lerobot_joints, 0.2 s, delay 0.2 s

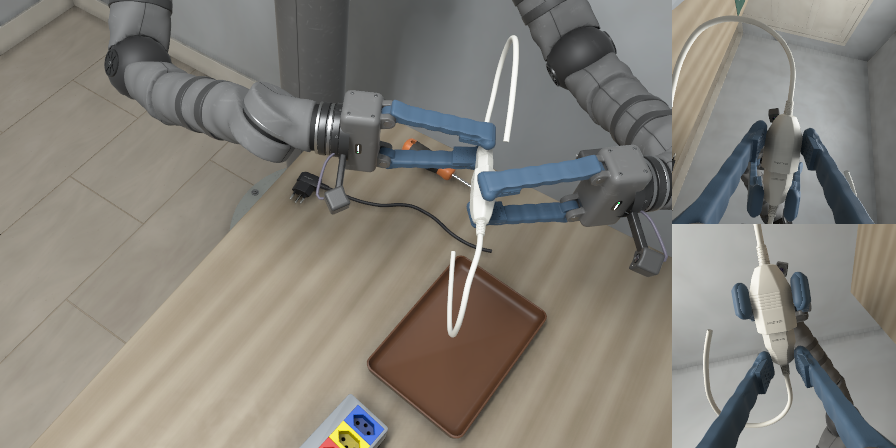R joints 49 3 -48 85 -95 45 -149, 546 253 289, 7 100 2, -5 2 -100, 25. L joints 40 36 -5 72 -93 104 -7, 621 260 286, 20 -98 -2, 5 -2 100, 41. Camera 1017 109 819, -55 -2 -84, -8 100 2
{"right_j1.pos": 48.6, "right_j2.pos": 2.9, "right_j3.pos": -48.2, "right_j4.pos": 85.1, "right_j5.pos": -94.7, "right_j6.pos": 44.9, "right_j7.pos": -148.6, "right_grip.pos": 20, "left_j1.pos": 40.4, "left_j2.pos": 35.5, "left_j3.pos": -5.4, "left_j4.pos": 72.3, "left_j5.pos": -92.9, "left_j6.pos": 103.8, "left_j7.pos": -7.2, "left_grip.pos": 33}

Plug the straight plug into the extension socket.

{"right_j1.pos": 49.4, "right_j2.pos": 2.3, "right_j3.pos": -47.4, "right_j4.pos": 82.4, "right_j5.pos": -93.1, "right_j6.pos": 45.9, "right_j7.pos": -151.3, "right_grip.pos": 0, "left_j1.pos": 40.4, "left_j2.pos": 35.5, "left_j3.pos": -5.4, "left_j4.pos": 72.4, "left_j5.pos": -92.8, "left_j6.pos": 103.9, "left_j7.pos": -7.2, "left_grip.pos": 25}
